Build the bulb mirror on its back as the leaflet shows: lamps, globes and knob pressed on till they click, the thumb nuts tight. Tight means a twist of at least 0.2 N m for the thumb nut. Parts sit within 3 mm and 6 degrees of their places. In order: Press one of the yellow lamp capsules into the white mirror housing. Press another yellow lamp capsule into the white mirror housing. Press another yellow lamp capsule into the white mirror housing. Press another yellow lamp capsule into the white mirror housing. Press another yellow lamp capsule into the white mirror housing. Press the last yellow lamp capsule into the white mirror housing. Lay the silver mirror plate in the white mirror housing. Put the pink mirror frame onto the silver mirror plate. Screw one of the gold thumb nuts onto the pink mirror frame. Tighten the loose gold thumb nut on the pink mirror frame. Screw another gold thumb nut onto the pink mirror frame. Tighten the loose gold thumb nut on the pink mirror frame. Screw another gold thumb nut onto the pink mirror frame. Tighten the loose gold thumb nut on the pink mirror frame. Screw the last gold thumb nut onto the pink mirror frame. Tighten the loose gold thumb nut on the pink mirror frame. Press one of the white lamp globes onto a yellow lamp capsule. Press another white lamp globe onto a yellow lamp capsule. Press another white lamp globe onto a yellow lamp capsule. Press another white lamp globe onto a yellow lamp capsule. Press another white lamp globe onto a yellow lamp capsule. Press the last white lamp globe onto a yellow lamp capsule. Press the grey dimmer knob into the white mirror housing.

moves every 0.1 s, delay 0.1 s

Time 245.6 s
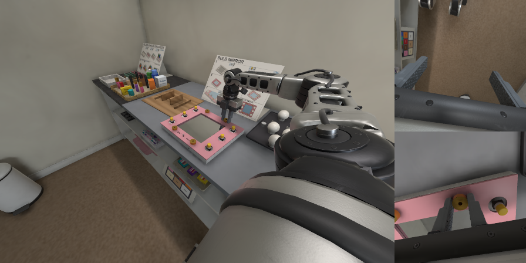C539 R538597391500600500551500414025e579535333 L419511236500600500432500427110e402488174 E452539

R500500500500558500500
R500500500500557500500
R500500500500557500500
R500500500500545500500
R500500500500522500500
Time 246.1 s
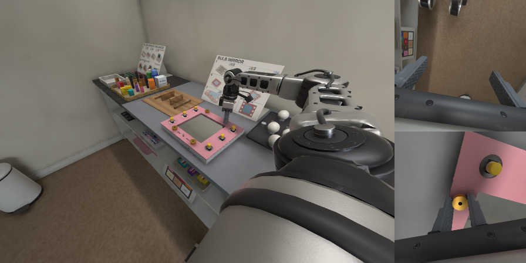C539 R538597391500600500452500413025e579535332 L419511236500600500432500427110e402488174 E452539

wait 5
R501500500
hold
hold
R501500500500500500510
hold
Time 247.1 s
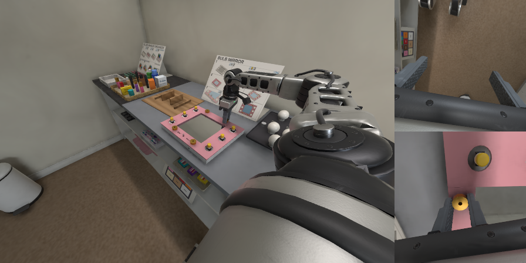C539 R538597391500600500443500418035e579535332 L419511236500600500432500427110e402488174 E452539

hold
hold
R499500500500488500500
R499500500500465500500
R500500500500448500500
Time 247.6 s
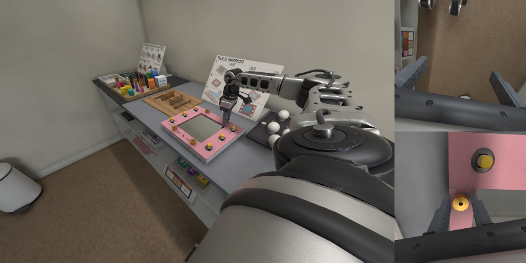C539 R538597391500600500463500407035e579535332 L419511236500600500432500427110e402488174 E452539

R500500500500443500500
R500500500500443500500
R500500500500442500500
R500500500500442500500
R500500500500442500500
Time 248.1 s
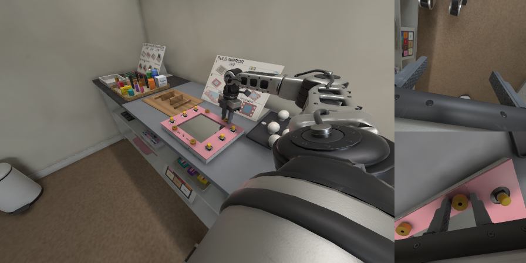C539 R538597391500600500570500429035e579535333 L419511236500600500432500427110e402488174 E452539

R500500500500442500500
R500500500500442500500
R500500500500442500500
R500500500500442500500
R500500500500442501500
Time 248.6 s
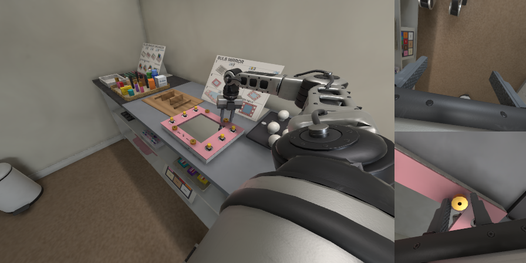C539 R538597391500600500596500527035e579535333 L419511236500600500432500427110e402488174 E452539

R500500500500443501500
R500500500500443500500
R500500500500442500500
R500500500500442500500
R500500500500442500500
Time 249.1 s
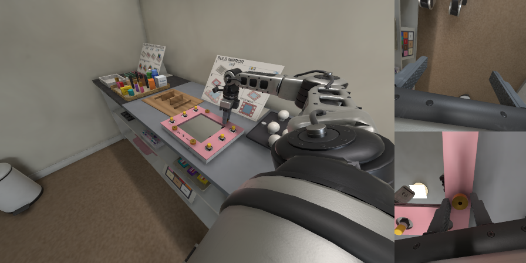C539 R538597391500600500533500594035e579535332 L419511236500600500432500427110e402488174 E452539

R500501500500442500500
R500501500500442500500
R500500500500442501500
R500499500500442501500
R500500500500443500500
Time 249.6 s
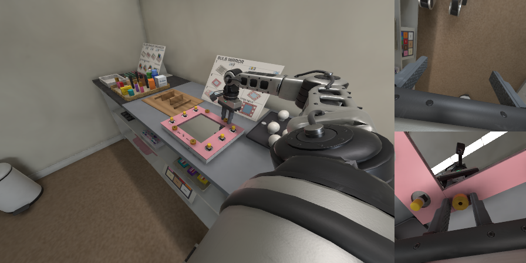C539 R538597391500600500426500567035e579535332 L419511236500600500432500427110e402488174 E452539

R500500500500443500500
R500500500500455500465
R500500500500477500500
hold
hold
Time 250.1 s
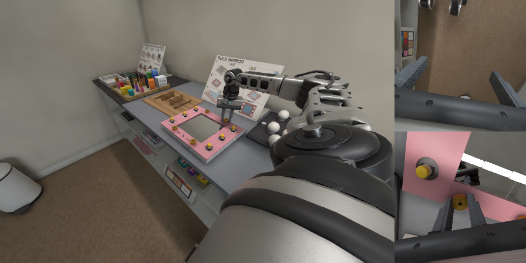C539 R538597391500600500402500522025e579535332 L419511236500600500432500427110e402488174 E452539

R501500500500513500500
R501500500500536500500
R501500500500552499500
R501500500500557499500
R501500500500558500500
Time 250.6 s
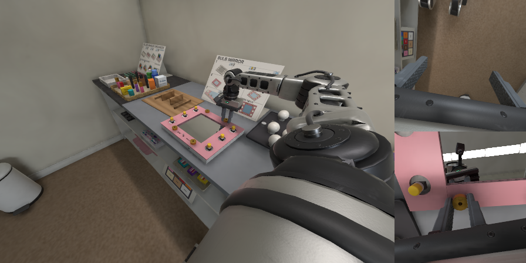C539 R538597391500600500436500577024e579535332 L419511236500600500432500427110e402488174 E452539

R501500500500558500500
R501500500500558500500
R501500500500558500500
R501500500500558500500
R501500500500558500500
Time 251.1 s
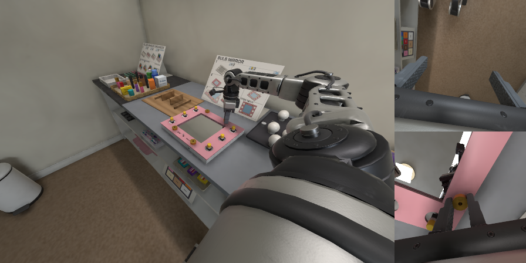C539 R538597391500600500536500593024e579535332 L419511236500600500432500427110e402488174 E452539

R501500500500558500500
R501500500500558500500
R501500500500558500500
R501500500500558500500
R501500500500558500500e499497501 Le500500501
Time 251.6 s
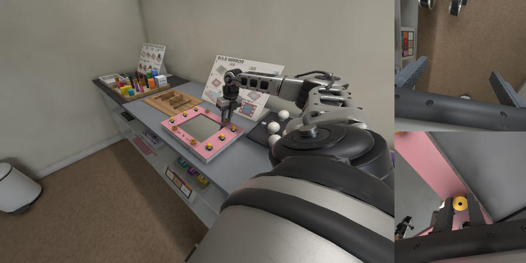C539 R538597391500600501599500514024e579536332 L419511236500600500432500427110e402488174 E452539

R501500500500558500500
R501500500500558500500
R501500500500558500500
R501500500500558500500
R501500500500557500500
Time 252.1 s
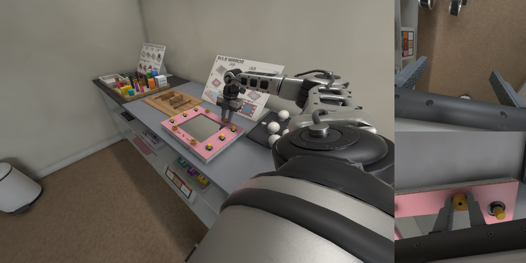C539 R538598391500600500560500420024e579535332 L419511236500600500432500427110e402488174 E452539

R501500500500557500500
R501500500500558500500
R501500500500558500500
R501500500500558500500
R501500500500546500500
